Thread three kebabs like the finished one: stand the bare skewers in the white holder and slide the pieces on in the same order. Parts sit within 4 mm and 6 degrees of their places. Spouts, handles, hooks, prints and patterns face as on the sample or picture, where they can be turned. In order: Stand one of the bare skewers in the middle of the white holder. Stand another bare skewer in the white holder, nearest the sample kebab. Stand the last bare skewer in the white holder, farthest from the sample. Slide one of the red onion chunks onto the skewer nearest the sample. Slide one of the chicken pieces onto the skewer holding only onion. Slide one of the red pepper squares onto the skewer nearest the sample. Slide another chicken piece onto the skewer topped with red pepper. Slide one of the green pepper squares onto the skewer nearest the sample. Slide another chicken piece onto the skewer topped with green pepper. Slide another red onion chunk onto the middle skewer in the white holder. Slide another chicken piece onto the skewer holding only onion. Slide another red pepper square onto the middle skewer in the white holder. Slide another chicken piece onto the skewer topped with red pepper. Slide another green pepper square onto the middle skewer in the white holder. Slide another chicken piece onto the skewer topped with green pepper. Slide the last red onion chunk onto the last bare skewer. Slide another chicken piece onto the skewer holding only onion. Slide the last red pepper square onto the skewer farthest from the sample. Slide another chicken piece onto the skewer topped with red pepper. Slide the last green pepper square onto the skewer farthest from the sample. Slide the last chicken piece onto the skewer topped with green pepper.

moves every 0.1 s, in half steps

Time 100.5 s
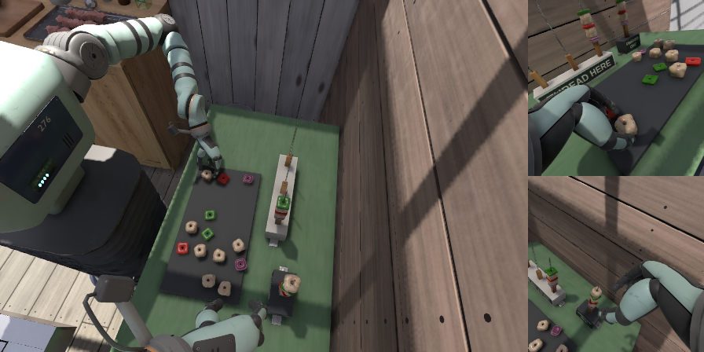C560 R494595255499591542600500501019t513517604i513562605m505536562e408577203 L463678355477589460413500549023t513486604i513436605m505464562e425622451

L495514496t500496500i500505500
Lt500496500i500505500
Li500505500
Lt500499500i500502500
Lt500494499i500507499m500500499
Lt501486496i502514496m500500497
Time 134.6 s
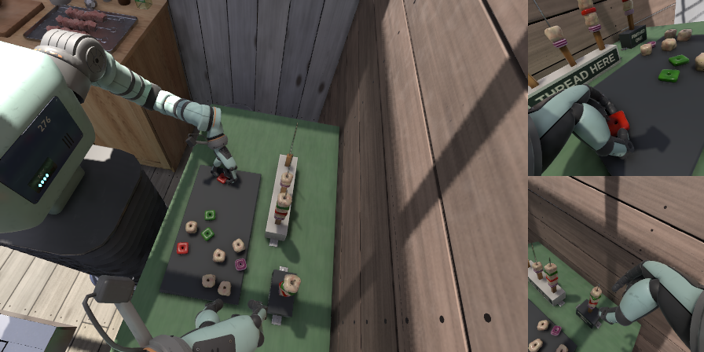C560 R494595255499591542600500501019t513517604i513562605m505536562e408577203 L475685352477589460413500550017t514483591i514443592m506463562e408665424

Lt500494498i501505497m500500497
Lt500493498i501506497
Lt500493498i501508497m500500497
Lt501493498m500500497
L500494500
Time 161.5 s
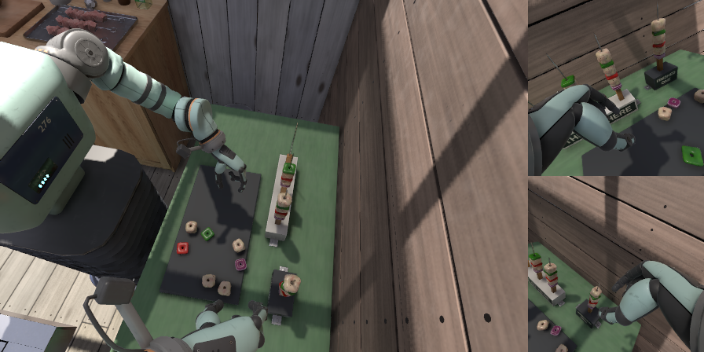C560 R494595254499591542600500501019t513517604i513562605m505536562e408577203 L484651326493591459401500517025t513487604i513435605m505463563e440659401

L420560464496502500500
L416558473497502502500
L416558481497500502500
L427548488
L442536493498500501500
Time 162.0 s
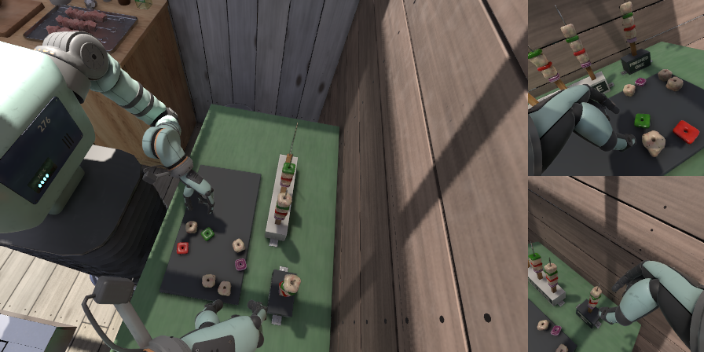C560 R494595254499591542600500501019t513517604i513562605m505536562e408577203 L462667318493589456401500517026t513488604i513434605m505463563e421670401

L466520497
L486506499
hold
hold
hold
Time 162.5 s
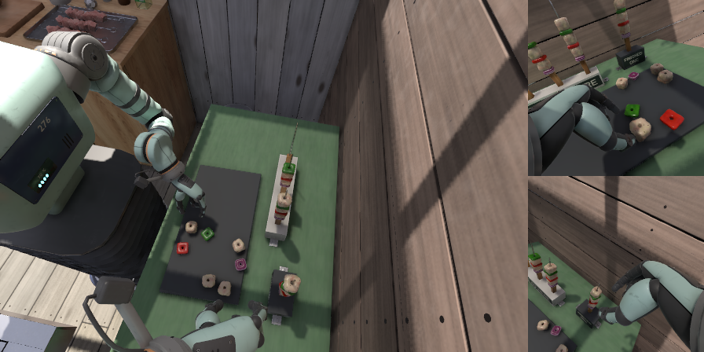C560 R494595254499591542600500501019t513517604i513562605m505536562e408577203 L458670317492589455401500517026t513488604i513434605m505463563e417671401

hold
hold
hold
hold
hold
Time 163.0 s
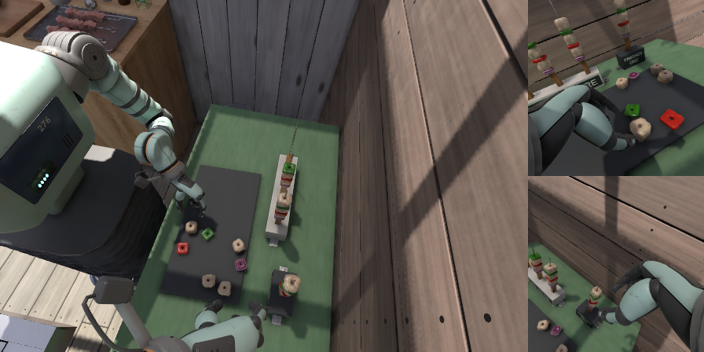C560 R494595254499591542600500501019t513517604i513562605m505536562e408577203 L458670317492589455401500517026t513488604i513434605m505463563e417671401

hold
hold
L496498493500492500500
L494500483500484500500
L492506475499478498500
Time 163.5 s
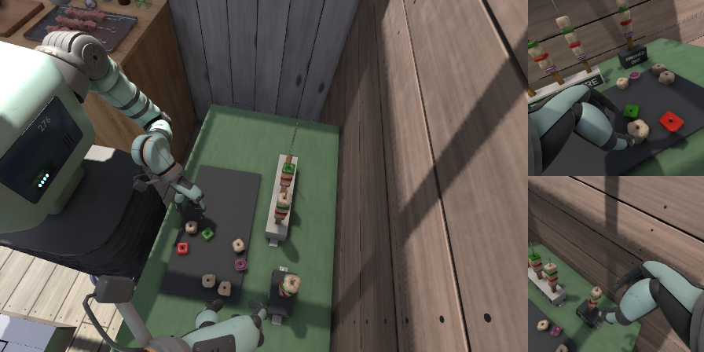C560 R494595255499591542600500501019t513517604i513562605m505536562e408577203 L457670316495589455401500511026t513488604i513434605m505463563e415672397

L490512476499476498500
L492522484500484500500
L495530491500492500500t500497500i500503500e499500505
L497532499t500495500i500505500
L499530503t500495500
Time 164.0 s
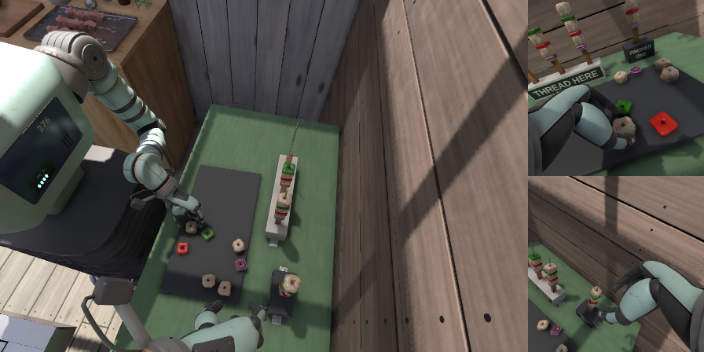C560 R494595254499591542600500501019t513517604i513562605m505536562e408577203 L456677311501589455400500498023t513486604i513436605m505463563e412674394

L499518503t500495500i500505500
Lt500496500i500505500
Lt500496500i500505500
Lt500496500i500505500
Lt500496499i500504499
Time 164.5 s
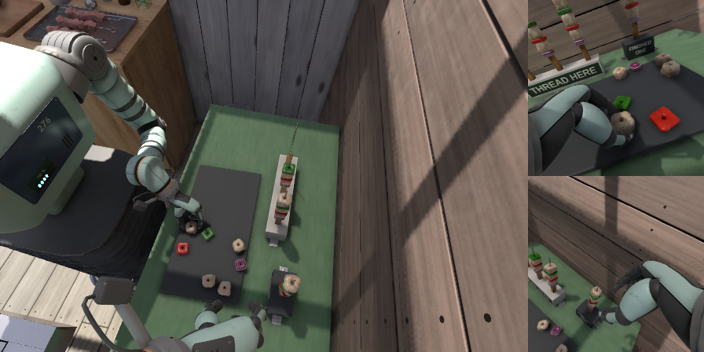C560 R494595254500591542600500501019t513517604i513562605m505536562e408577203 L456680311501589455400500498015t513481605i513442606m505463563e412673396

Lt501489497i501511496m500500498
Lt501481495i502518494m500500497
Lt502480494i503519494
L498492501m500500497
L499470503i503519494
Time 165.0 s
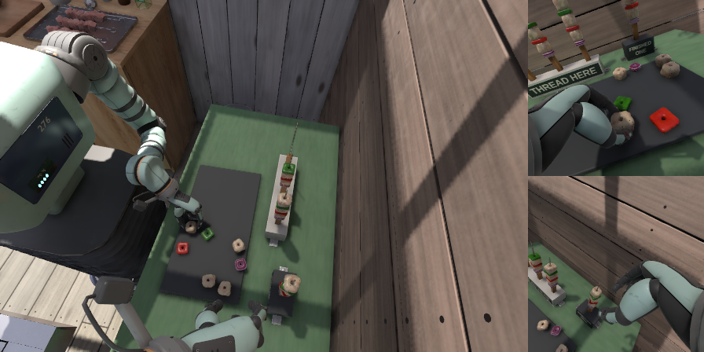C560 R494595254499591542600500501019t513517604i513562605m505536562e408577203 L456679311501589455400500499012t513479604i514444605m505463559e412673395

L503446505500502500500m500500497e513498478
L520428514500504500500e544488483
L539416523500506500500e557484482
L556418531500506500500m500500497e553484480
L565426538500506500500e556478488
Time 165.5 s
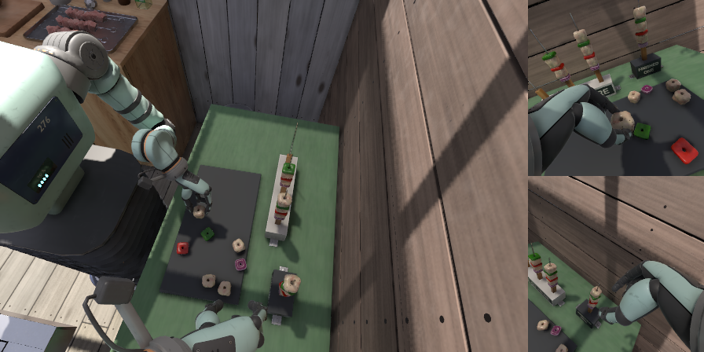C560 R494595254499591542600500501019t513517604i513562605m505536562e408577203 L466659317498589454400500503012t513479604i514444605m505463555e421671390

L569430540500506500500e567470502
L569430540499506498500m500499498e578458516
L569430540499504498500e577454519
L569430540500504500500
L569430540500506500500
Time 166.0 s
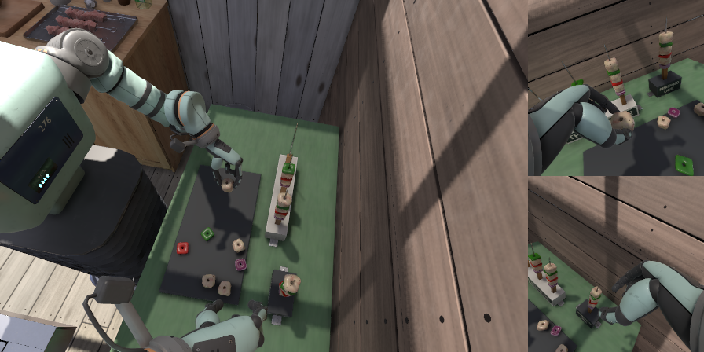C560 R494595254500591542600500501019t513517604i513562605m505536562e408577203 L486641328496589455400499509012t513478604i514444605m505462553e441660393

L567428541499506498500
L567430541499504498500
L569430540500504500500
L569430540500506500500e545442505
L569432538501506497500e539446495
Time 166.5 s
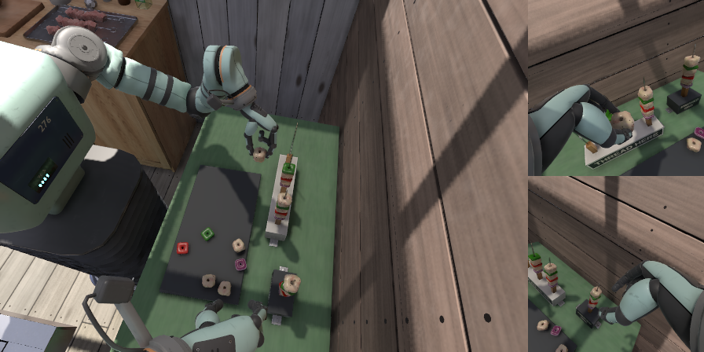C560 R494595255500591542600500501019t513517604i513562605m505536562e408577203 L505622339493589455401499514012t513478604i514444605m505462553e456644397

L577446526501504497500e535452481
L581464510499504498500
L570488493499504498500
L551506483
L524508490501500497500
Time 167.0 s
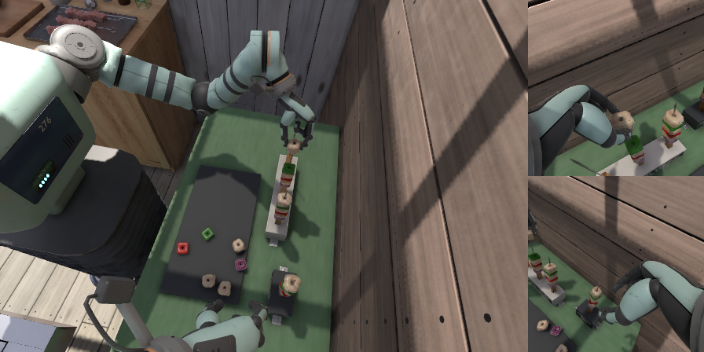C560 R495595254499591542600500501019t513517604i513562605m505536562e408577203 L524617339491589455402499518012t513478604i514444605m505462553e463634391

hold
hold
hold
L498498501
hold
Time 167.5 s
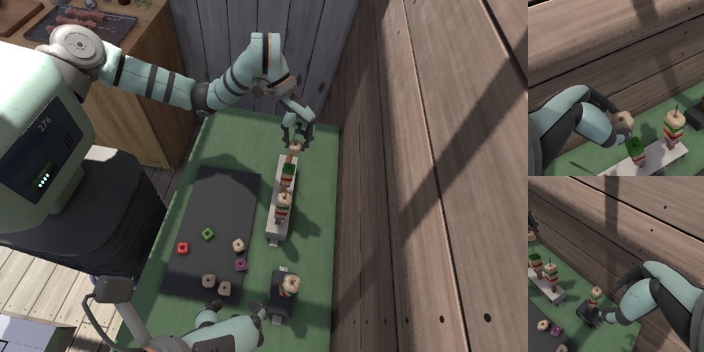C560 R494595255499591542600500501019t513517604i513562605m505536562e408577203 L524617339492589455402500518012t513478604i514444605m505462553e463634390

L497500499
L496504498
L496508500
L496514500
L497520502
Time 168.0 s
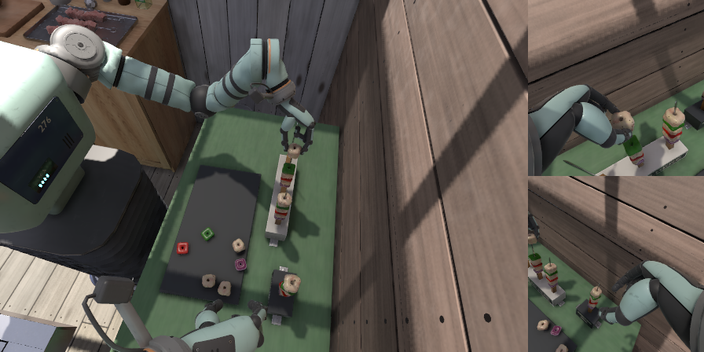C560 R494595254499591542600500501019t513517604i513562605m505536562e408577203 L523621338492589455402500518012t513478604i514444605m505462553e462636390

L499526503
L498534501e486524492
L498550501
L498556501
L499556503
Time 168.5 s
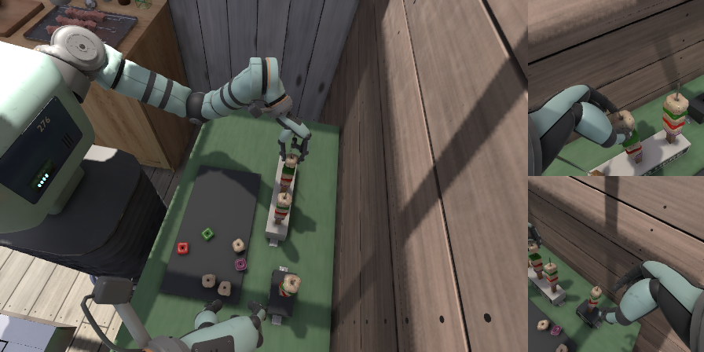C560 R494595254500591542600500501019t513517604i513562605m505536562e408577203 L523632338492589455402501518012t514478604i514444605m505462553e458642390

L499546503
L498532501
L498520501
L498512501
L498510501501500502500
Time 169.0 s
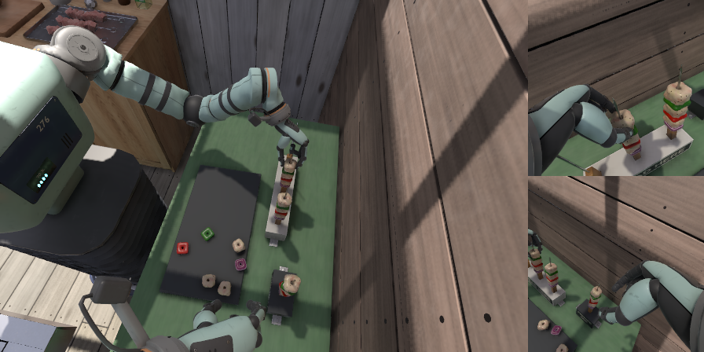C560 R494594254500591542600500501019t513517604i513562605m505536562e408577203 L523637338492589455402501518012t515478604i514444605m505462553e455646391

hold
hold
Lt500484496i502517495
Lt499493500i500505500m500500501
Lt498511503i498489502m500501504
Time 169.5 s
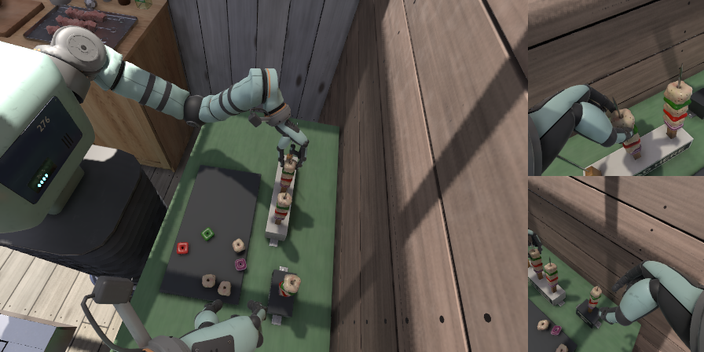C560 R494595254500591542600500501019t513517604i513562605m505536562e408577203 L523637338492589455402500518013t515479605i514443606m505462553e455646391

Lt498526501i498474500m500502506
Lt498530498i499472498m500500505
Lt499522496m500500505
Li500490497m500500504
Lm500500503
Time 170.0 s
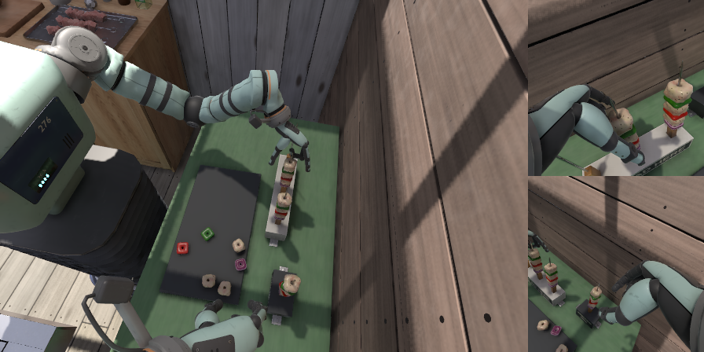C560 R494594254500591542600500501019t513517604i513562605m505536562e408577203 L523638338492589455402500518058t513509603i513413604m505464561e454647391

hold
hold
hold
hold
hold
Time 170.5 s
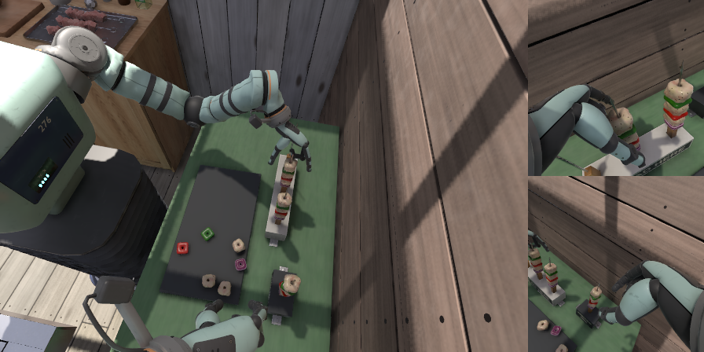C560 R494595254499591542600500501019t513517604i513562605m505536562e408577203 L523638338492589455402500518060t513510603i513411604m505463562e454647391

hold
hold
hold
hold
hold
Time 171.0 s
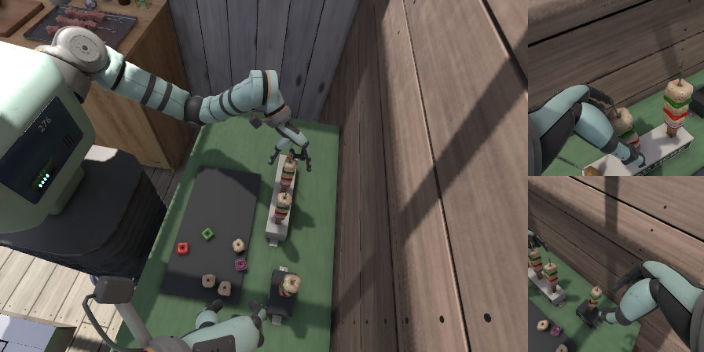C560 R494595254499591542600500501019t513517604i513562605m505536562e408577203 L523638338492589455402500518060t513510603i513411604m505463562e454647391

hold
hold
hold
hold
hold
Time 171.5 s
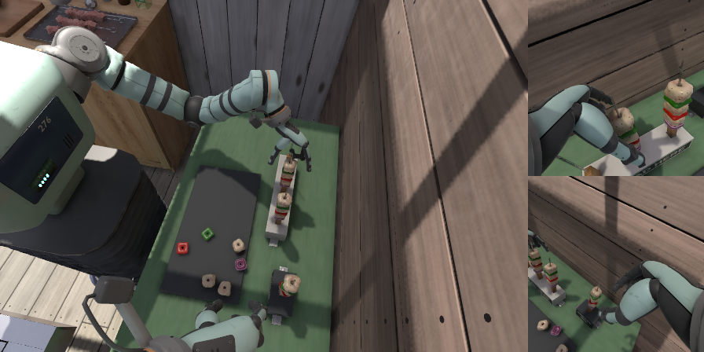C560 R494595254499591542600500501019t513517604i513562605m505536562e408577203 L523638338492589455402500518060t513510603i513411604m505463562e454647391

hold
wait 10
L493476516506500499500t500493501i500506501
L485454530511500498500t500489498i500513495
L461450535511498498500t500486493i500517488
L434458538508494498500t500486487i500513487e494500529
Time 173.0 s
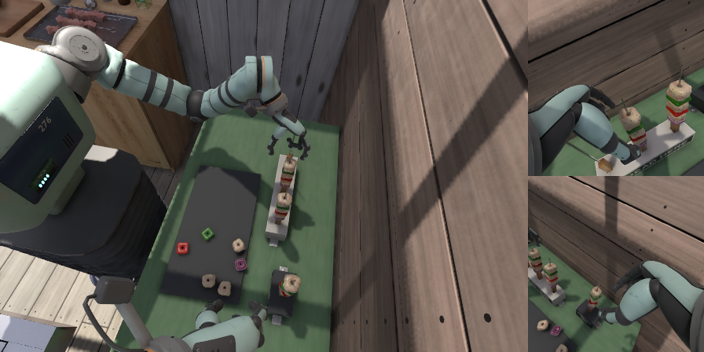C560 R495595254499591542600500501019t513517604i513562605m505536562e408577203 L519631343493592460401500517042t513499601i513426599m505463562e456644394

L413478527503488501500t500489489i500505493e480518533
L405500508498486501500t500496494i501503498e472528531
L420526476498486501500t500498498e468538505
L445548444497486502500t500498499i500503499e466542471
L467558426497486502500t500494499i500505499m500500499e467542452
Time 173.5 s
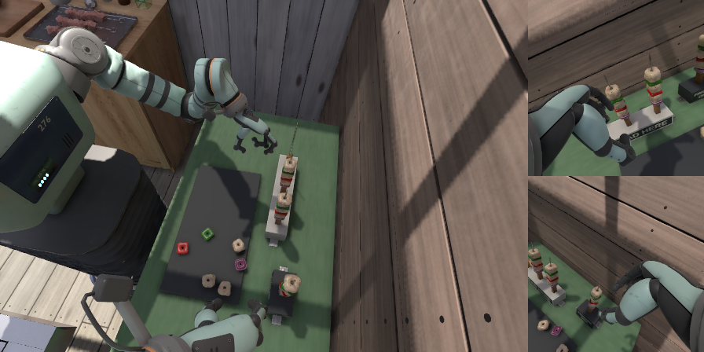C560 R494594255500591542600500501019t513517604i513562605m505536562e408577203 L499634340499591460400501504028t513489591i513433591m505463562e448652397

L480560421497488502500t500498500i500501500m500500501
L485560420498488501500m500500501
L483560421497488499500
L483560421496488500500t500501500e480516467
L483560421496488500500e499502482
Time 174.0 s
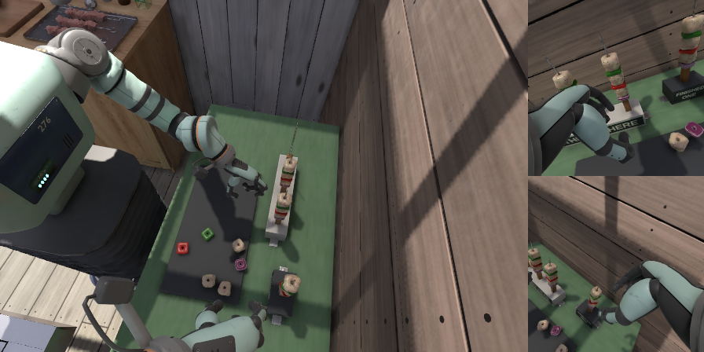C560 R494595254499591542600500501019t513517604i513562605m505536562e408577203 L495652318503591458400500492025t513487591i513434591m505463563e441660385

L484560423497486499500e506494482
L486560422497486499500e516486481
L486560422496488500500e530474480
L486558427496488500500e534468475
L491546442497490499500e519478470
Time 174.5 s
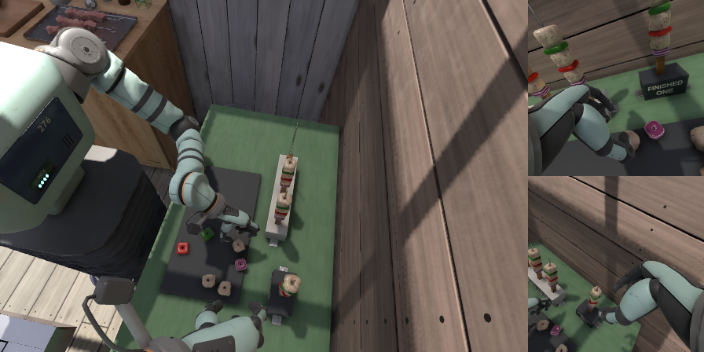C560 R494595254499591542600500501019t513517604i513562605m505536562e408577203 L492669296509590456402500480026t513487591i513434591m505463563e446655379

L492532460497494499500e505492469
L495514480
L498502497498498501500
hold
hold
